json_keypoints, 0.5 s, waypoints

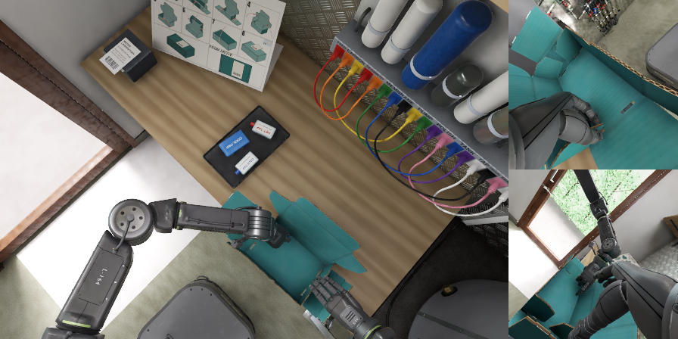R 527 -104 177, 8 26 -96, -5 97 26, 81, tips 13 -11 103, 18 88 105, 3 89 105, -11 87 103, -23 84 88. L 547 115 23, 11 34 -93, -8 94 34, 0, tips 11 -31 105, 19 -41 100, 4 -40 93, -12 -102 96, -24 -88 86. Base. Camera 492 118 1059, 16 15 -98, 70 -72 0
{"right": {"points": [517.0, -135.3, 292.3, 529.2, -152.7, 163.9, 524.3, -55.6, 189.7], "thumb": [12.9, -10.5, 103.2], "index": [18.1, 88.1, 104.6], "middle": [3.3, 89.4, 105.3], "ring": [-10.5, 86.9, 103.0], "little": [-23.0, 84.0, 87.8]}, "left": {"points": [534.1, 73.7, 135.2, 546.3, 124.4, 26.6, 547.9, 105.6, 19.9], "thumb": [10.7, -31.2, 104.6], "index": [18.8, -40.5, 99.7], "middle": [4.0, -39.9, 92.9], "ring": [-12.2, -102.4, 96.3], "little": [-23.7, -88.0, 85.7]}, "base": [0.0, 0.0, 0.000]}

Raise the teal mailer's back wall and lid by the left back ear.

{"right": {"points": [519.0, -134.9, 291.1, 531.0, -152.4, 162.8, 526.1, -55.3, 188.5], "thumb": [13.2, -10.2, 103.3], "index": [18.1, 88.6, 104.3], "middle": [3.2, 89.7, 105.2], "ring": [-10.4, 90.2, 102.6], "little": [-23.8, 87.3, 85.6]}, "left": {"points": [537.5, 90.9, 120.8, 548.8, 129.3, 7.3, 549.9, 109.9, 2.6], "thumb": [7.5, -67.1, 83.5], "index": [16.1, -30.2, 93.5], "middle": [4.4, -33.4, 91.8], "ring": [-11.1, -102.0, 97.6], "little": [-23.6, -88.1, 85.6]}, "base": [0.0, -0.1, 0.000]}
